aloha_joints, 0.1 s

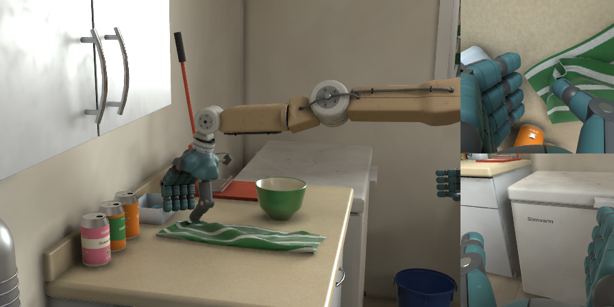R joints 28 35 26 122 -84 -26, 596 -352 849, 52 84 -13, 85 -53 -2, 156, tips 0 -96 181, 43 93 184, 14 93 184, -14 93 184, -43 93 184. L joints 65 54 4 -152 70 151, 601 743 963, 19 18 -97, -96 -19 -22, 43, tips 0 36 180, 43 -33 183, 14 -33 183, -14 -33 183, -43 -33 183. Torso joints 553. Camera -901 1495 1521, 84 -50 -23, -51 -86 0
[1.131, 0.948, 0.078, -2.644, 1.217, 2.637, 0.28, 0.000, 0.036, 0.180, 0.043, -0.033, 0.183, 0.014, -0.033, 0.183, -0.014, -0.033, 0.183, -0.043, -0.033, 0.183, 0.488, 0.608, 0.452, 2.137, -1.465, -0.453, 1.00, 0.000, -0.096, 0.181, 0.043, 0.093, 0.184, 0.014, 0.093, 0.184, -0.014, 0.093, 0.184, -0.043, 0.093, 0.184, 0.553]

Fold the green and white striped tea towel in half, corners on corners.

[1.141, 0.948, 0.061, -2.648, 1.208, 2.632, 0.28, 0.000, 0.036, 0.180, 0.043, -0.033, 0.183, 0.014, -0.033, 0.183, -0.014, -0.033, 0.183, -0.043, -0.033, 0.183, 0.488, 0.608, 0.452, 2.137, -1.465, -0.453, 1.00, 0.000, -0.096, 0.181, 0.043, 0.093, 0.184, 0.014, 0.093, 0.184, -0.014, 0.093, 0.184, -0.043, 0.093, 0.184, 0.553]
